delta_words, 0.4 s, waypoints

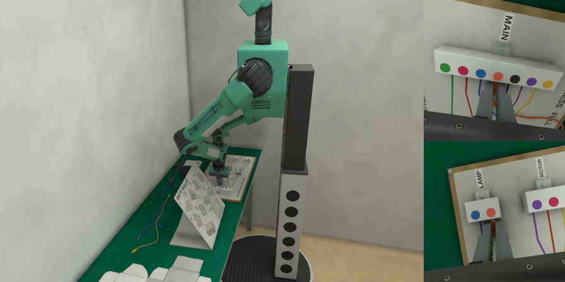R 30 967 1886, 9 94 33, 96 0 -28, 6. L 21 968 1548, 4 99 13, -96 0 28, 6. Base. Camera 990, -1 41 91, 100 3 0

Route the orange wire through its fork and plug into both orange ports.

R right 4 away 13 tipaway 1 close 6 L left 4 down 1 near 13 tipnear 2 close 6 B500500500
